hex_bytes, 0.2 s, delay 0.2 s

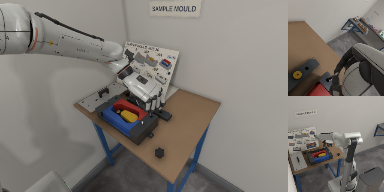R 5 422 461, 5 100 -3, 91 -5 -42, 0, tips 24 52 154, 26 78 157, 9 64 89, -14 61 79, -31 59 72. Base. Camera 525, -4 59 81, 100 6 0

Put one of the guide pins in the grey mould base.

8088048427D7805801FF2800800800800800800800800800800800800800800800800800800
